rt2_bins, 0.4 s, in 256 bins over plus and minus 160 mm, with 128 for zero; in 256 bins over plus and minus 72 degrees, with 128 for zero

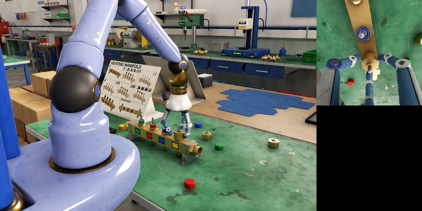R 485 49 98, 0 0 -100, 74 -67 0, 46, tips 0 -31 146, 27 15 147, -27 16 147. Base. Camera -257 -576 506, 68 67 -30, 69 -72 -3

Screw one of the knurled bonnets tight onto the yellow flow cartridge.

0 127 129 127 129 128 210 172 128 128 128 128 128 128 128 128 128 128 128 128
